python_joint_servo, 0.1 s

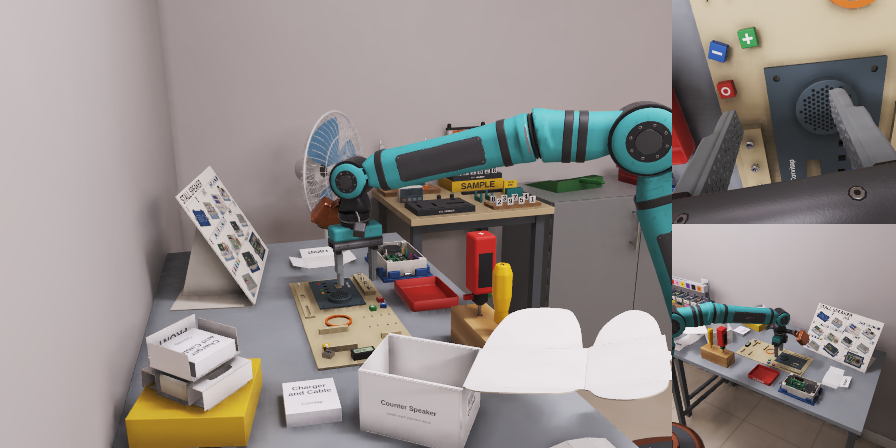R joints 36 15 89 0 76 51, 655 -439 70, -1 0 -100, 100 5 -1, 64. Camera 998 720 515, -24 -94 -26, -96 26 -4
arm.servo_j([0.634, 0.253, 1.559, -0.007, 1.327, 0.885])
arm.gripper.move(0.064)

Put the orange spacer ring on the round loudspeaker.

arm.servo_j([0.538, 0.268, 1.563, 0.000, 1.303, 0.944])
arm.gripper.move(0.066)
